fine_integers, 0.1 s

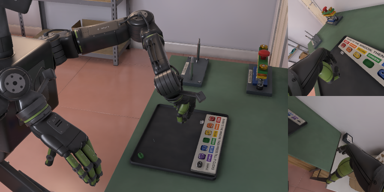R 384 -274 211, 0 0 -100, 100 0 0, 96, tips 15 -12 123, 21 106 124, 4 106 125, -13 107 122, -28 104 102. L 516 238 31, 1 3 -100, -23 -97 -3, 2, tips 17 -34 106, 18 -59 108, 6 -43 74, -10 -40 66, -21 -39 60. Base. Camera 745 -843 789, -28 81 -52, 94 33 0
38365,-27380,21132,22172,22202,10,9600,1495,-1204,12306,2111,10564,12424,395,10633,12533,-1254,10668,12163,-2815,10436,10223,51579,23811,3107,-30933,3554,-135,204,1724,-3403,10638,1844,-5871,10832,648,-4345,7376,-973,-4019,6571,-2120,-3894,5950,0,0,0

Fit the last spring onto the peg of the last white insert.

38345,-27398,21129,22165,22192,32,9600,1492,-1200,12307,2112,10562,12425,393,10631,12533,-1256,10666,12164,-2816,10434,10224,47913,19558,3227,-30113,8101,-61,42,1720,-3467,10632,1820,-5700,10743,645,-4335,7331,-980,-4043,6514,-2099,-3895,5963,-8,-6,0
